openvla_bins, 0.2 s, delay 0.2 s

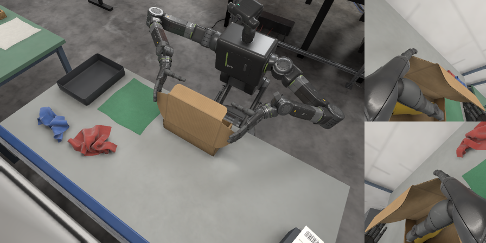R -39 -158 1143, 66 70 -28, -75 64 -18, 96, tips 20 -13 123, 27 143 97, 4 153 102, -18 147 96, -38 124 85. L 209 -20 1050, -93 -19 32, 30 -89 35, 96, tips 20 13 123, 27 -143 97, 4 -153 102, -18 -147 94, -39 -126 82. Base. Camera 1883, 3 -59 -80

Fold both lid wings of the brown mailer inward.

132 128 128 130 132 132 255 128 128 128 128 128 128 128 128 128 128 132 123 128 128 128 127 124 130 130 129 124 255 128 128 128 128 128 128 128 128 128 128 129 130 128 128 128 128 128 128
